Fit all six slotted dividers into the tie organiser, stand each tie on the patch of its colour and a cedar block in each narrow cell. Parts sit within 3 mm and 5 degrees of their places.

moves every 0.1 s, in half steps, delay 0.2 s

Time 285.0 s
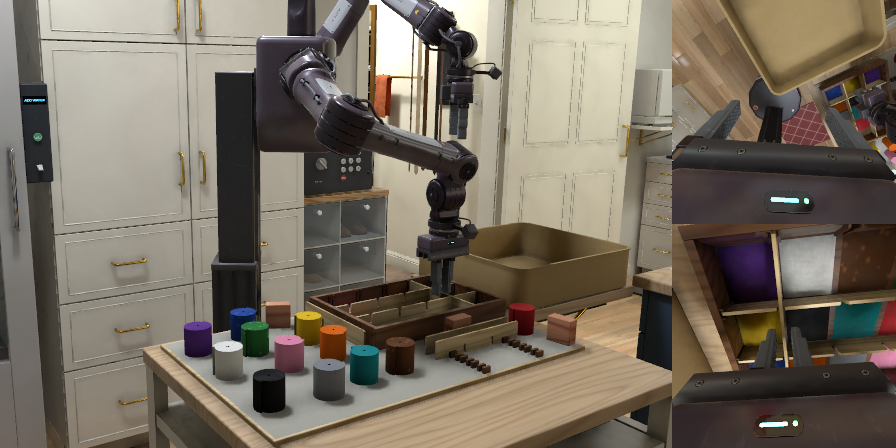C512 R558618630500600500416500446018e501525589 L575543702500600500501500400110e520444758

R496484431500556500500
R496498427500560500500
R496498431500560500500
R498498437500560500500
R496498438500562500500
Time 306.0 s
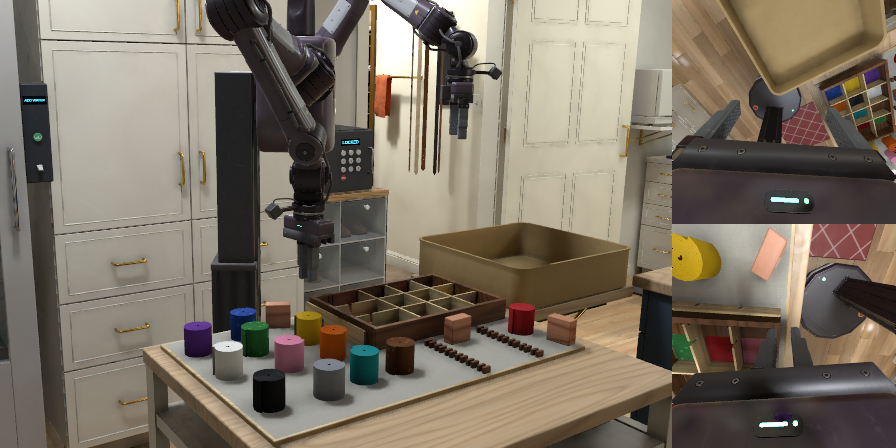C512 R483611620500600500441500581017e449477599 L575542702500600500501500400110e521444758

R493504500
hold
hold
R498498504500498500483
hold
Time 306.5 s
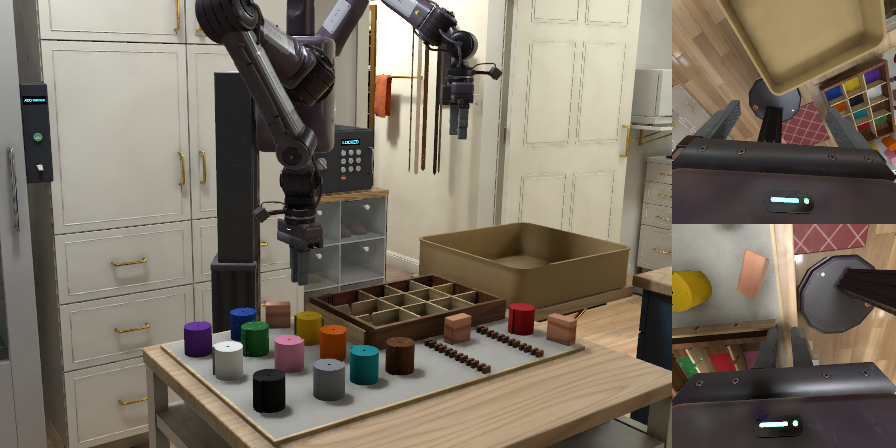C512 R482612620500600500446500584017e448477600 L575543702500600500501500400110e521444758

hold
hold
R498500501
hold
hold
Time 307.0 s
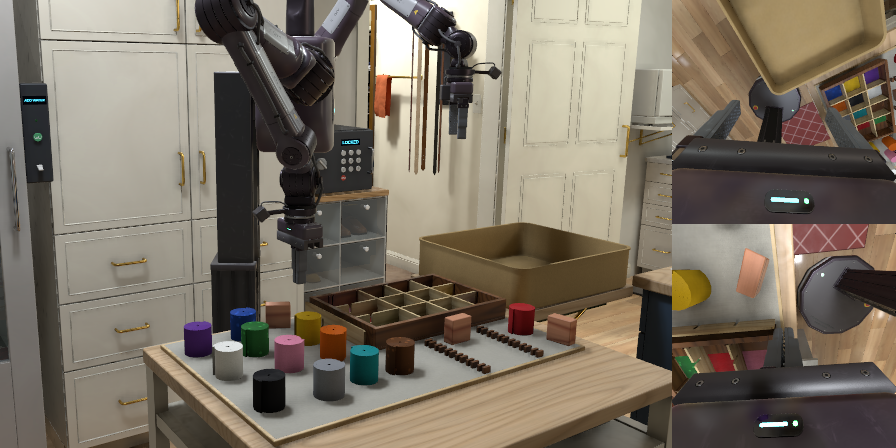C512 R482613620500600500445500584000e448477599 L575542702500600500501500400110e521444758

R497510502
R497528499
R499540498
R500544500
R498538501
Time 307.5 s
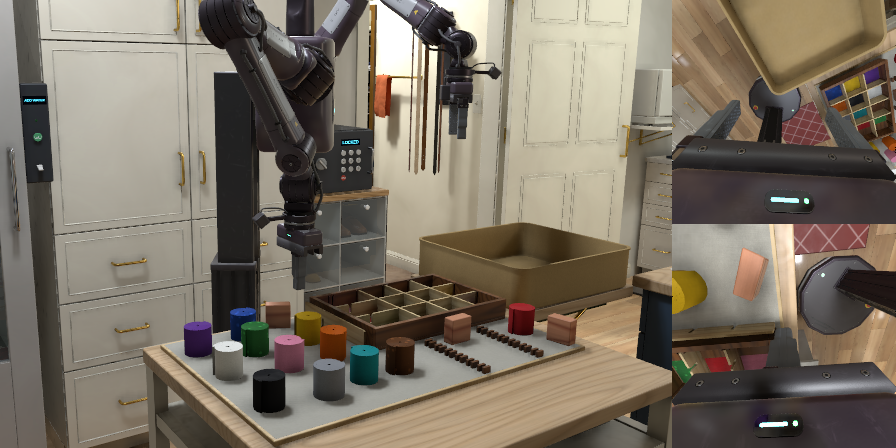C512 R482619620500600500445500584000e451482595 L575542702500600500501500400110e521444758

R497528502
R501516494e529512486
R509504485e523502492
R513500480e508500497
R517498475
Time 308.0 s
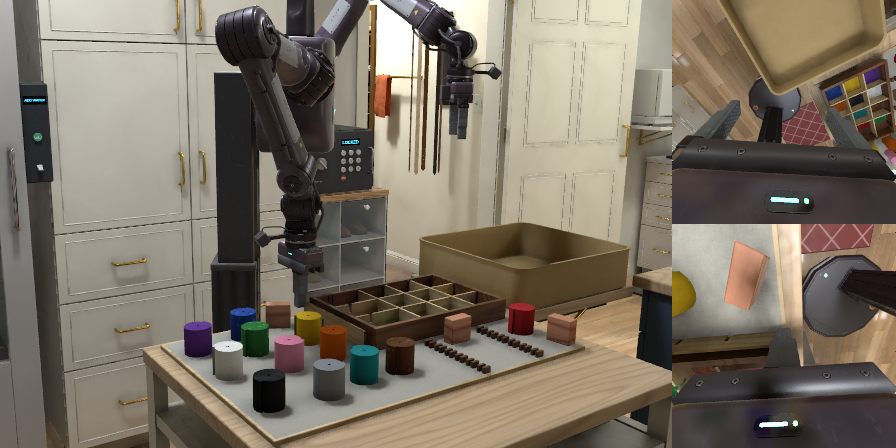C512 R483625617500600500445500584000e458488591 L575542702500600500501500400110e521444758

R519498471
R517498470
R516498473
R518500472
R519500474
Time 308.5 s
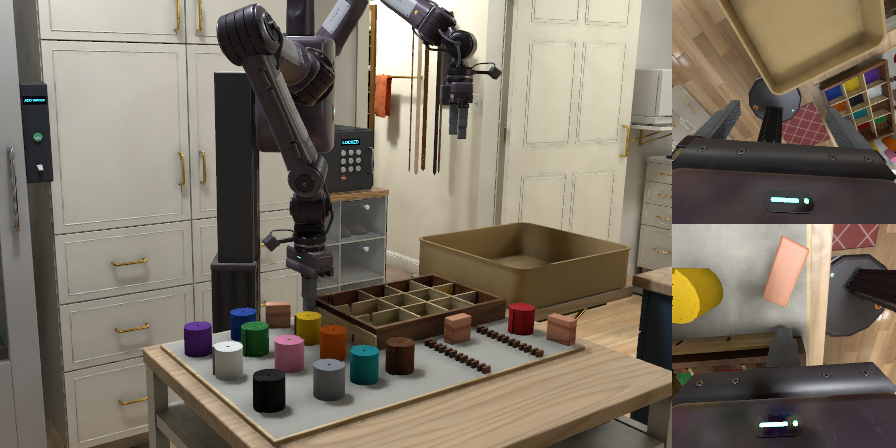C512 R488625610500600500445500584000e458488591 L575542702500600500501500400110e521444758

R516498473
R515498476
R513498480
R504494495
R490490511
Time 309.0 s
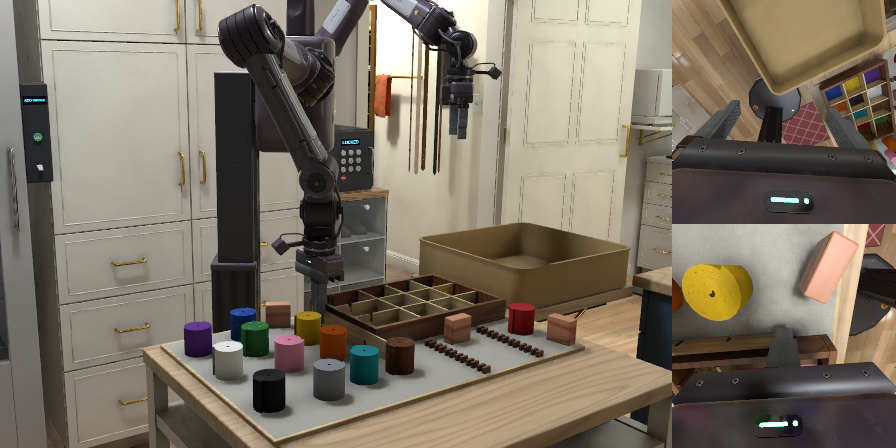C512 R493625602500600501445500584000e459488590 L575543702500600500501500400110e521444758

R488490515
R492494510
hold
hold
hold
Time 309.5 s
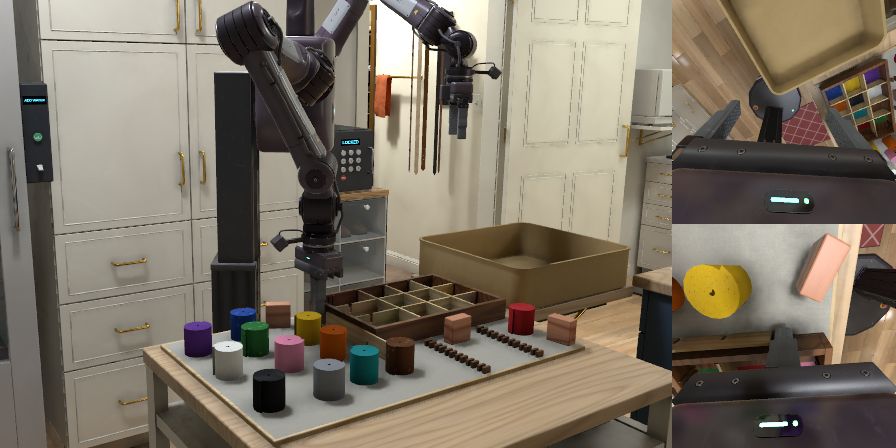C512 R492623604500600500445500584000e458487591 L575542702500600500501500400110e521444758

hold
R498476501500494500500e485490510
R501454497500486500500e470474520
R509448480499468498500
R515454464499448498500
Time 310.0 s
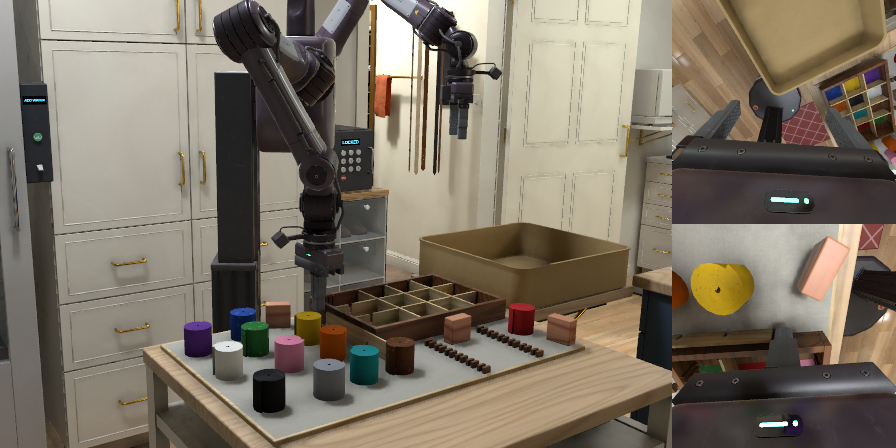C512 R492619603500600500441500581000e454484593 L575542702500600500501500400110e521444758

R520468456500440500500
R522482453500438500500
R522490453500438500500
R518494455500438500500e516504492
R517496456500438500500e518506491
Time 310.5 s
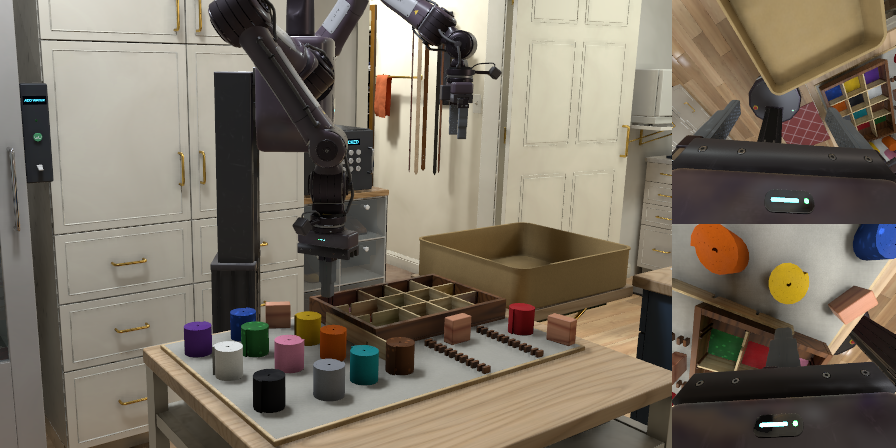C512 R498611591500600500407500537000e456479595 L575543702500600500501500400110e521444758

R517496456499438498500e518506491
R518498455499438498500
R522500453500440500500
R522502450500442500500
R521502451499444498500
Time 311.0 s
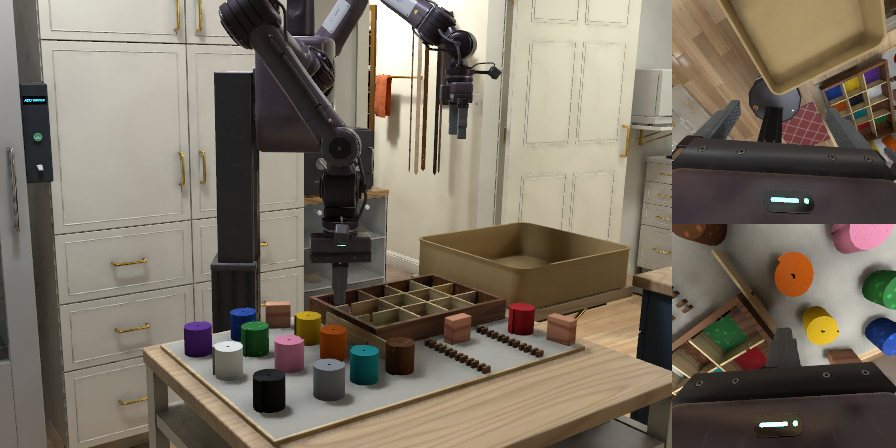C512 R504611577500600501404500473000e461480592 L575542702500600500501500400110e521444758

R516506459499456498500
R511508469500470500500
R506504487500484500500
hold
hold
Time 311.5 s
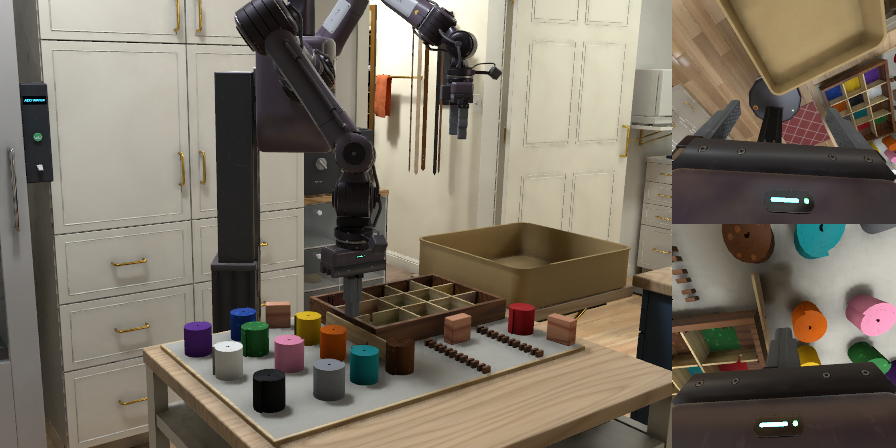C512 R508613568500600501416501445000e467483590 L575542702500600500501500400110e521444759

R497498502
hold
R498498501500500500518
R498498501
hold
hold
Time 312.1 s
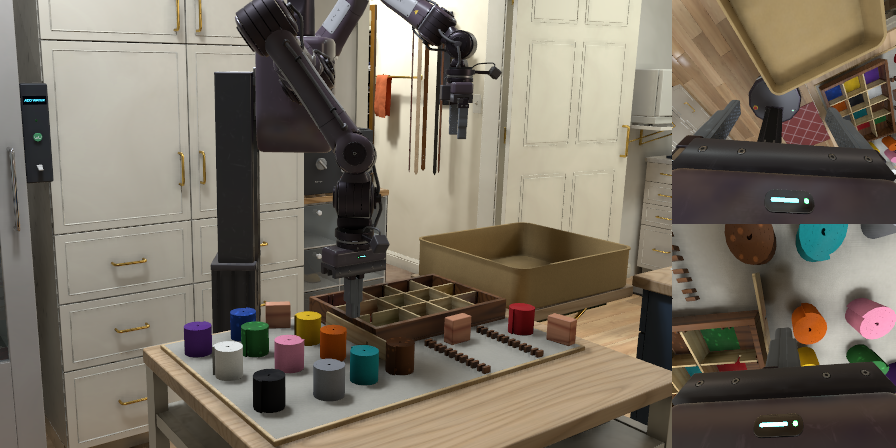C512 R508613568500600501416500445000e467483590 L575542702500600500501500400110e521444758

hold
hold
R507500500
R525504498
R540512496
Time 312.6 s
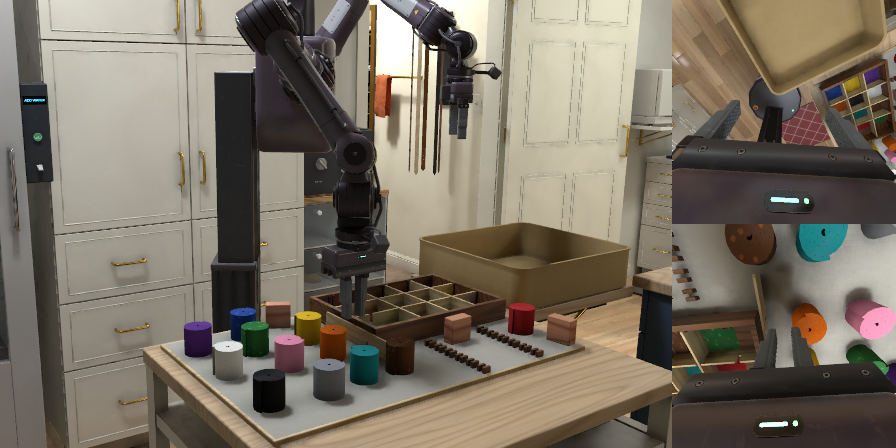C512 R509613568500600501416500445018e467483589 L575542702500600500501500400110e521444758

R551522494497500499500
R543532496
R519540500
R501538502
R497528502
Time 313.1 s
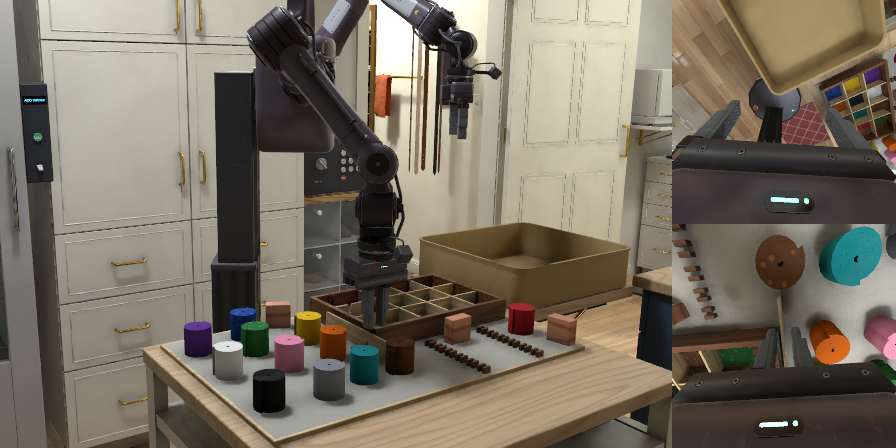C512 R519619566500600500416500445018e474492586 L575543702500600500501500400110e521444758

R497518502
R497506502500500500500
hold
hold
hold
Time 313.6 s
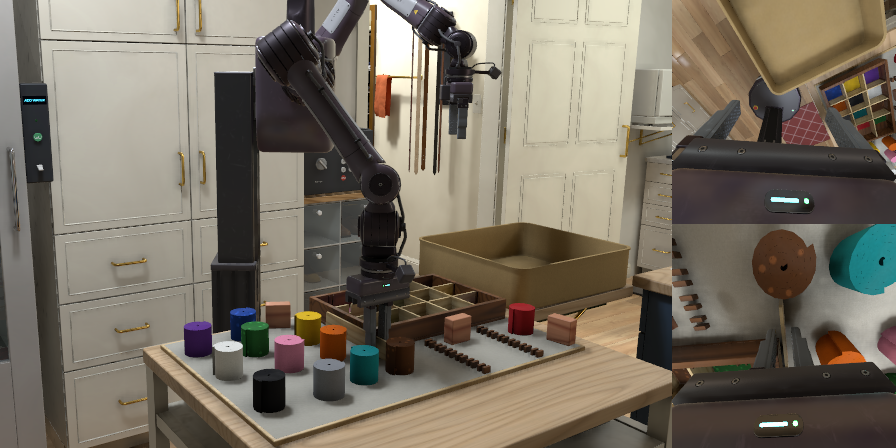C512 R519625566500600500416500445018e476495585 L575542702500600500501500400110e521444759

R498498501500500500482
hold
hold
hold
hold
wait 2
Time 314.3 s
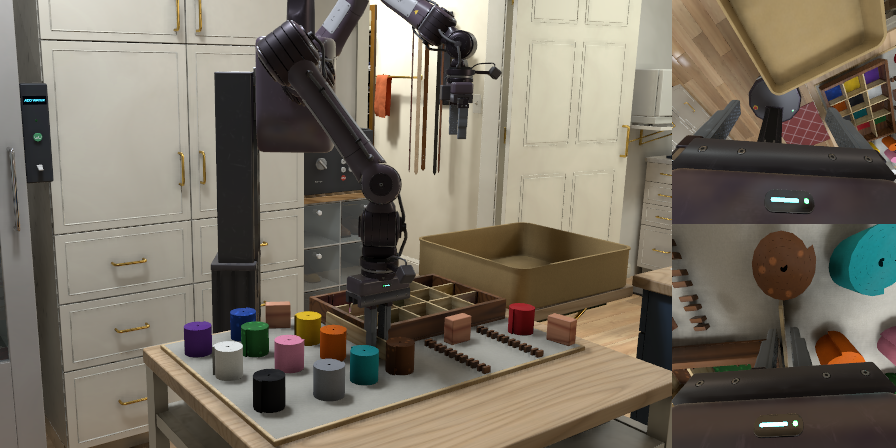C512 R519625566500600500416500445004e476495585 L575542702500600500501500400110e521444759

hold
R497488502
R497468502
R499446503
R498428504e469468511
R499428520
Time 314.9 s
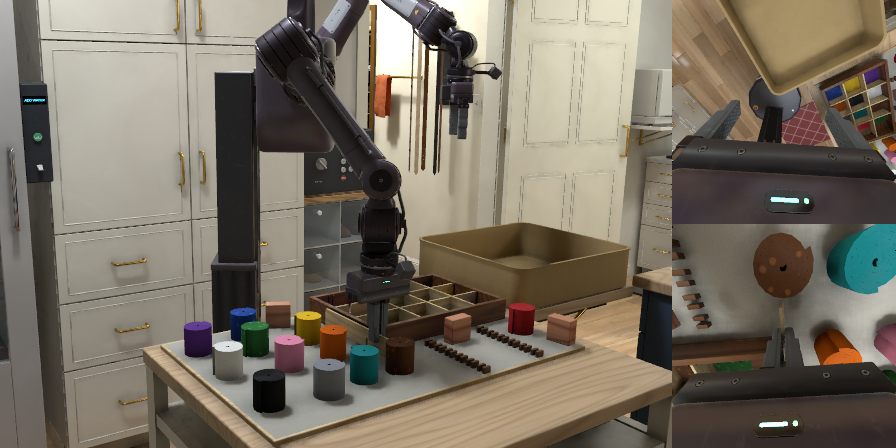C512 R519621566500600500416500445003e474491586 L575543702500600500501500400110e521444759

R504444550
R507468569
R508486576
R508500571
R505512559
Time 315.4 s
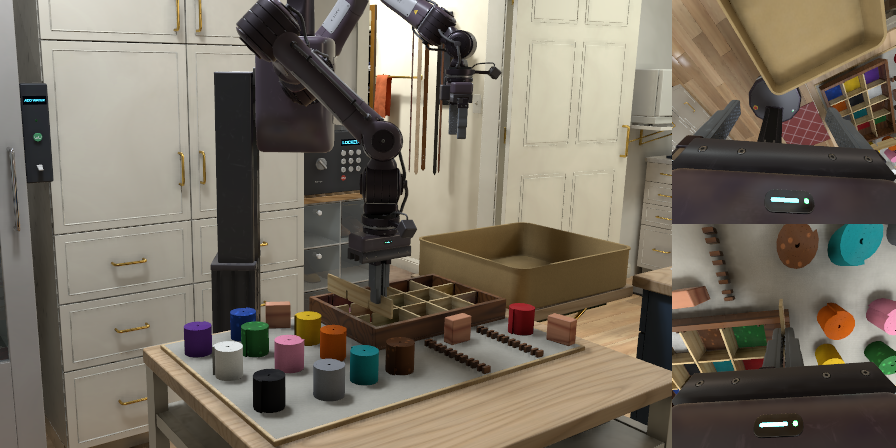C512 R520607577500600500416500445003e467484589 L575542702500600500501500400110e521444758

R502520539
R499526520
R497522507
hold
hold
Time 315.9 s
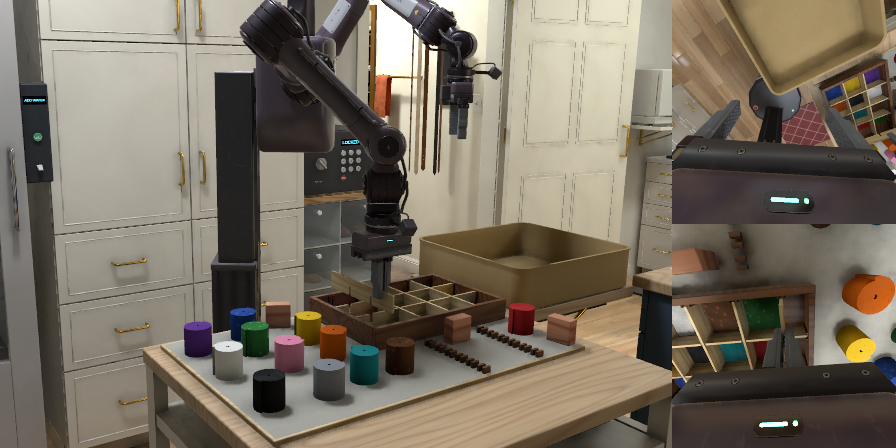C512 R522612588500600500416500445003e470488588 L575543702500600500501500400110e521444758

R498498504
hold
R498500504
R498502504504498502500
R497506502
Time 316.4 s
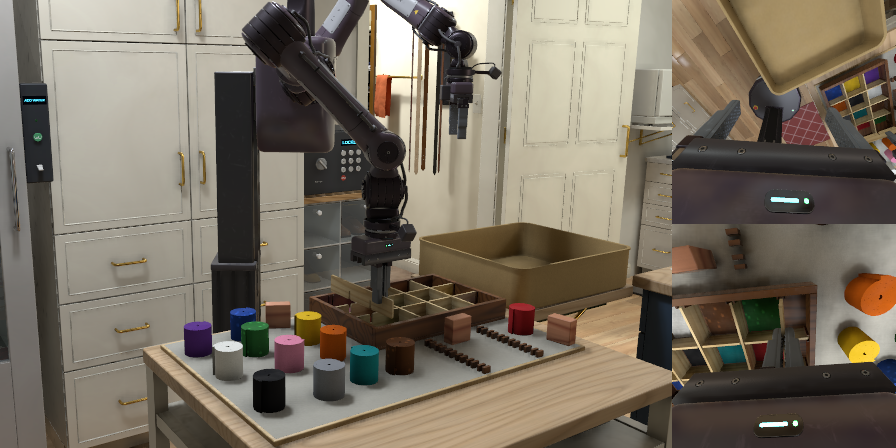C512 R522612588500600500416500445003e470488587 L575542702500600500501500400110e521444758

R497508502504500502500
R498508501
R498506501
R500504500
R501502497499500498500
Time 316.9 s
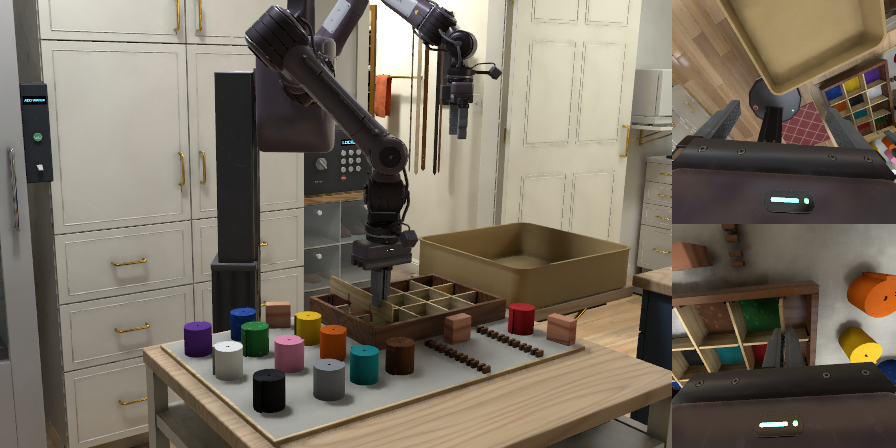C512 R522615588498600503417500445003e472490587 L575543702500600500501500400110e521444758

R500502500495500496500
R497504502493500497500
R497508502496500498500
R497510502
R499510503
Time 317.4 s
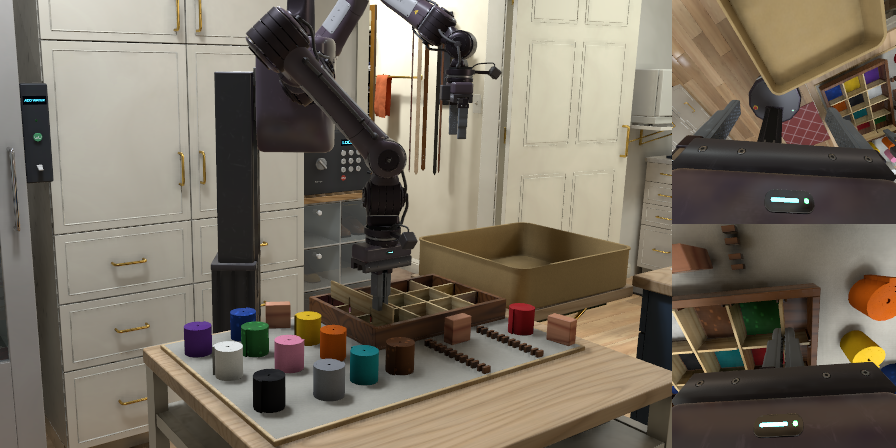C512 R522616588500600500417500445003e472490587 L575542702500600500501500400110e521444758

R498510504
R497508502
R497508502
R498510504
R497510502
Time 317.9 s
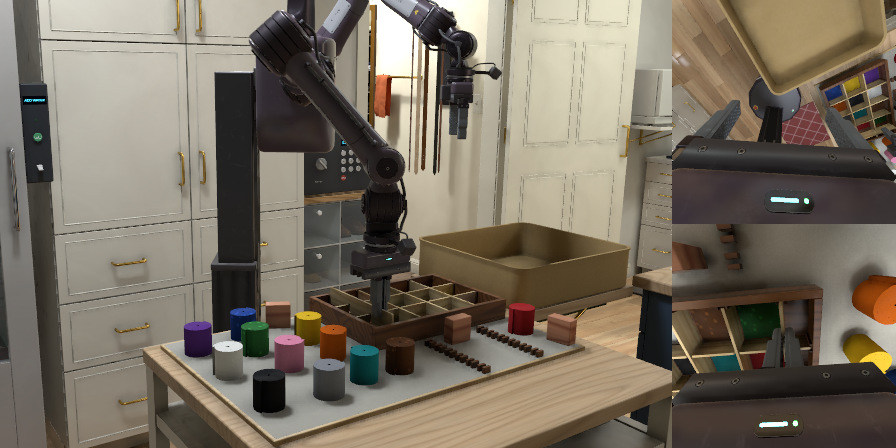C512 R522619588500600500417500445003e474492586 L575543702500600500501500400110e521444758

R497508502
R497508502
R499510503
R499510503
hold
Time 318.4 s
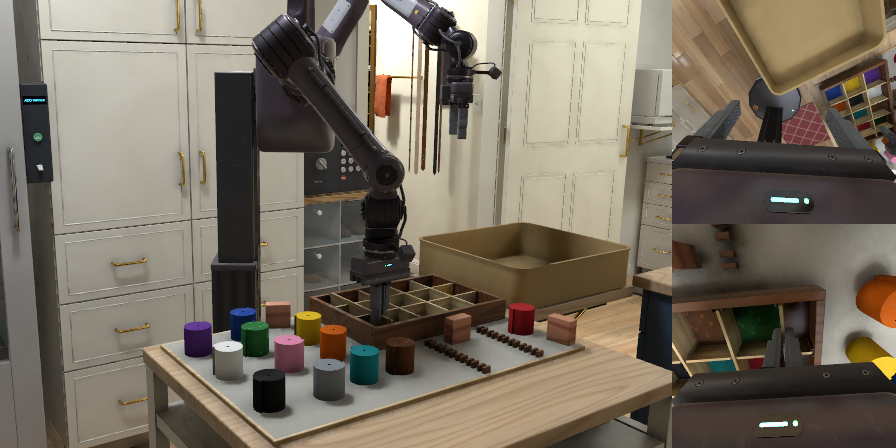C512 R521622588500600500416500445003e475494585 L575542702500600500501500400110e521444758

hold
R498498501500500500514
hold
hold
hold
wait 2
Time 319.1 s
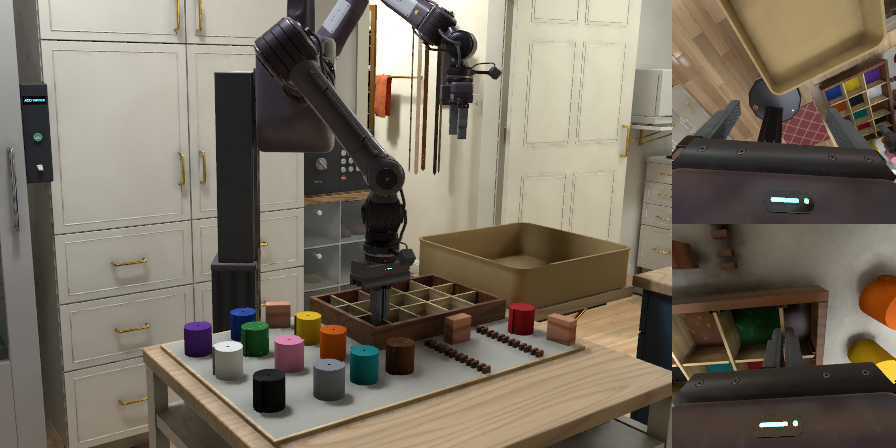C512 R522624588500600500417500445015e476494585 L575542702500600500501500400110e521444758

R497496502
R497480502
R498460501
R491442494
R477436484e465462516
R458456461e463466517
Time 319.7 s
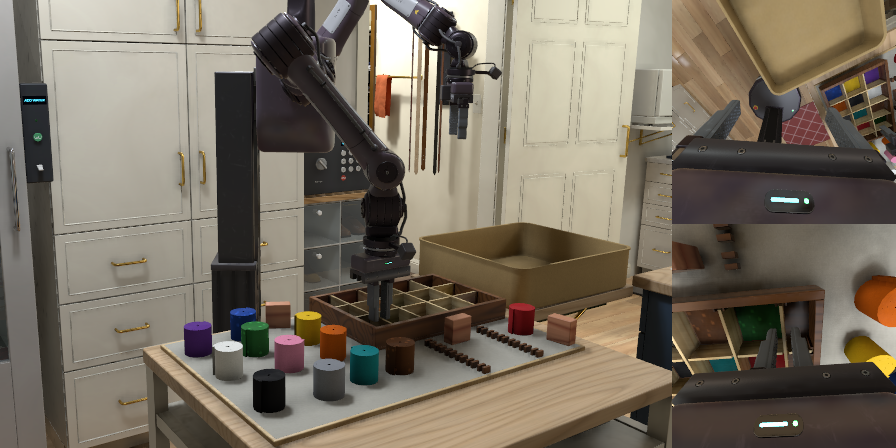C512 R521618588500600500417500445017e472489587 L575543702500600500501500400110e521444758

R440484441
R436498434
R438500438
R448498448
R457498459
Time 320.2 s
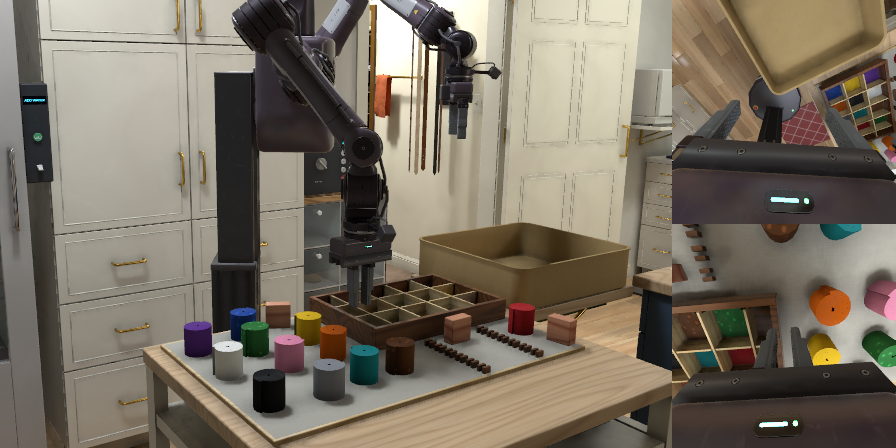C512 R508611574500600500417500445017e465481591 L575542702500600500501500400110e521444758

R467506471
R479514482
R488512493
hold
hold
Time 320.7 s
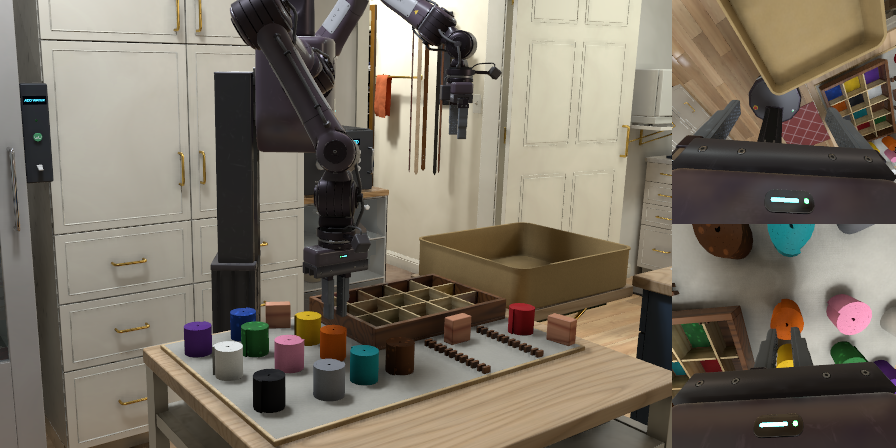C512 R499613564500600500417500445017e465481591 L575542702500600500501500400110e521444758

hold
R498498504500500500540
R498498501500500500540
R498498501500500500540
R499498503500500500540
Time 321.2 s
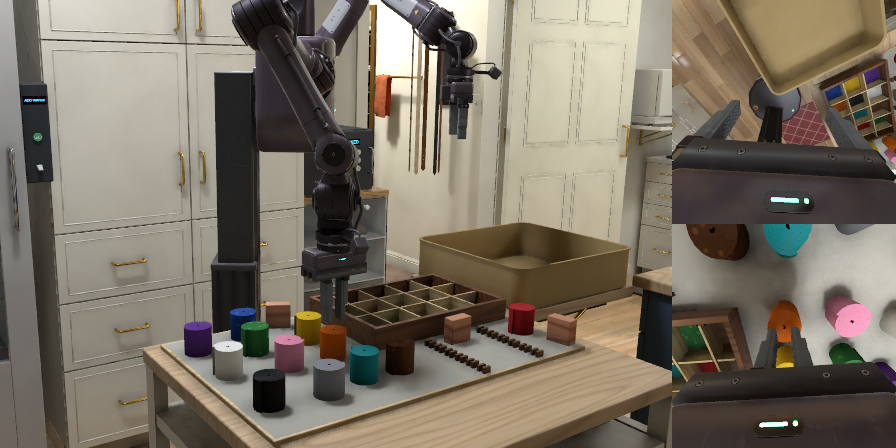C512 R499613564500600500417500445028e465481591 L575542702500600500501500400110e521444758

R498498504499500498529
hold
hold
R498498501
R498500501
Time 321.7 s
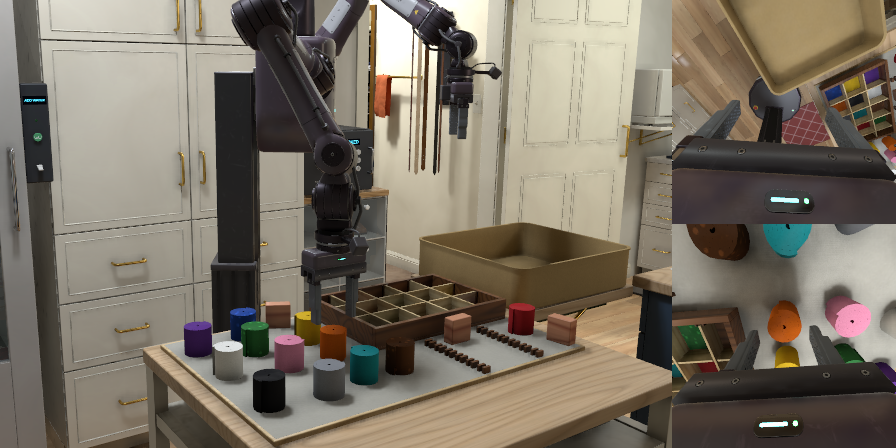C512 R499613565501600500417500445064e465480591 L575542702500600500501500400110e521444758

R498512501
R501526502
R501530502
R497526502
R497514502
hold
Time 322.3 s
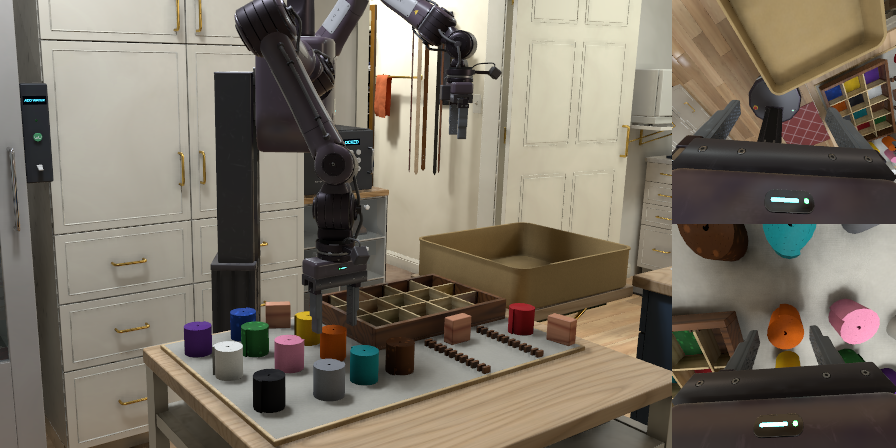C512 R499619564501600500417501445064e467485589 L575543702500600500501500400110e521444758

hold
hold
R499498503498500501481
hold
hold
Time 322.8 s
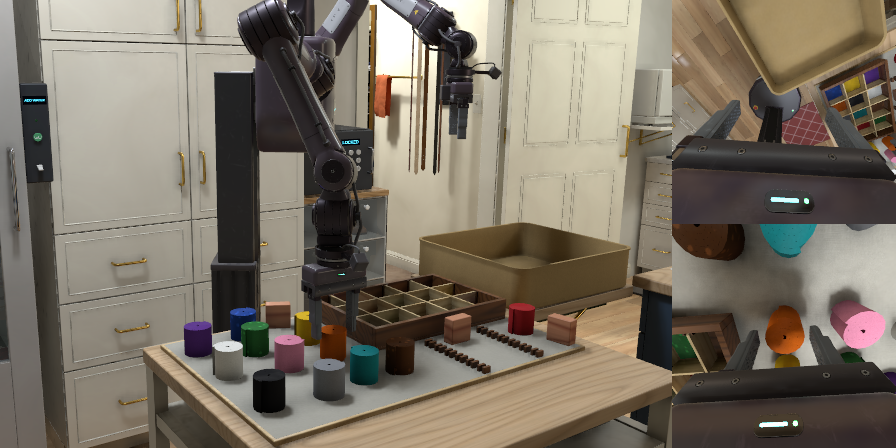C512 R499620564500600500416500445064e468485589 L575542702500600500501500400110e521444758

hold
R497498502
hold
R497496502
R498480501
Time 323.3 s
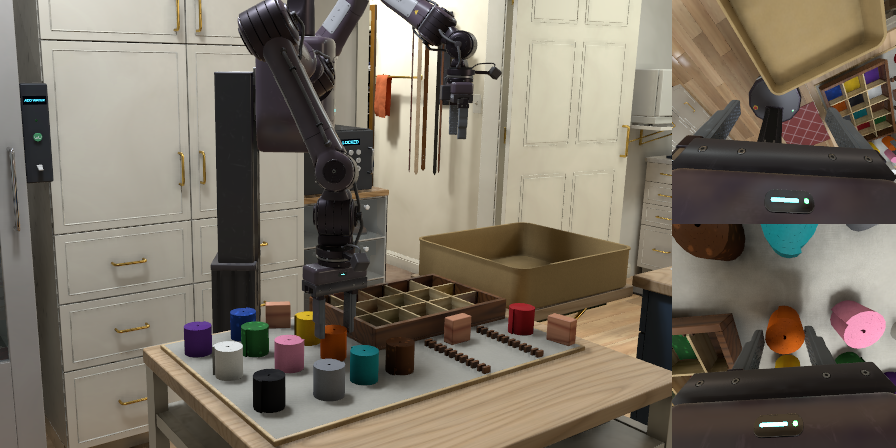C512 R499620565500600499417500445051e468485589 L575543702500600500501500400110e521444758

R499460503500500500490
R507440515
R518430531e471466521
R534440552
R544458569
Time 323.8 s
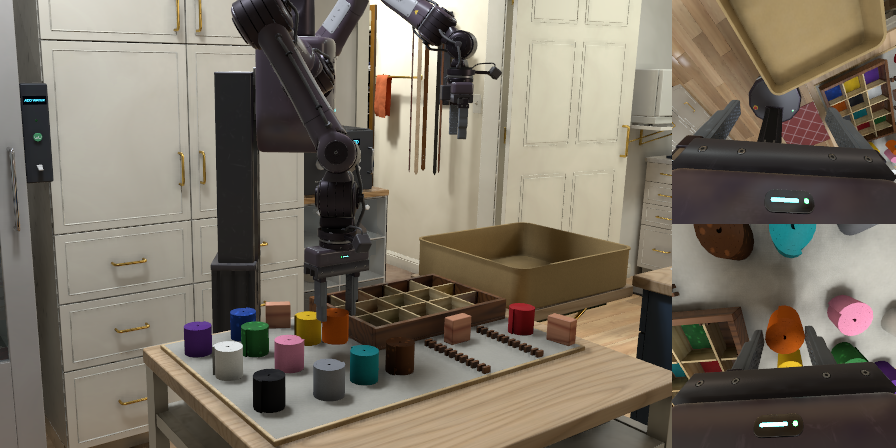C512 R503606569500600499416500445050e463478593 L575542702500600500501500400110e521444758

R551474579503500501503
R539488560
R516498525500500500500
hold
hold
